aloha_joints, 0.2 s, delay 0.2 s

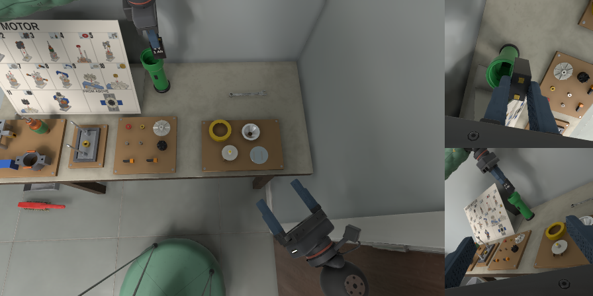R joints -44 18 16 124 -65 37 -69, 411 -340 236, 82 57 -7, 49 -76 -43, 110. L joints 62 22 -78 86 -116 88 -17, 805 -7 256, 0 0 -100, -98 -21 0, 22. Torso joints 944. Camera 332 -200 789, 31 -1 -95, 5 -100 2
[1.078, 0.388, -1.361, 1.492, -2.025, 1.543, -0.296, 0.20, -0.760, 0.311, 0.285, 2.172, -1.126, 0.649, -1.207, 1.00, 0.944]

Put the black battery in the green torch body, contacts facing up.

[1.089, 0.431, -1.374, 1.480, -2.012, 1.513, -0.467, 0.15, -0.760, 0.311, 0.286, 2.172, -1.124, 0.651, -1.208, 1.00, 0.944]
